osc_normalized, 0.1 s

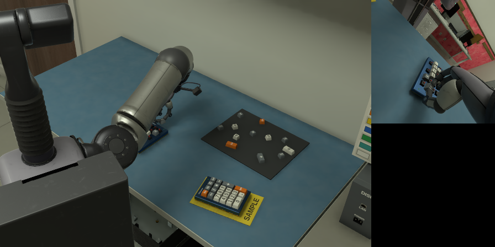R 396 -437 850, 0 0 -100, -13 99 0, 5, tips 15 26 91, 15 50 92, 5 36 58, -8 35 51. Base. Camera -682 65 1787, 68 -38 -62, -48 -88 1

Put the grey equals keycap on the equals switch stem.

[0.007, 0.024, -0.013, 0.000, 0.000, 0.062, 0.95, 0.000, 0.000, 0.000, 0.000, 0.000, 0.000, 0.000, 0.000, 0.000, 0.000, 0.000, 0.000, 0.000, 0.000, 0.000]
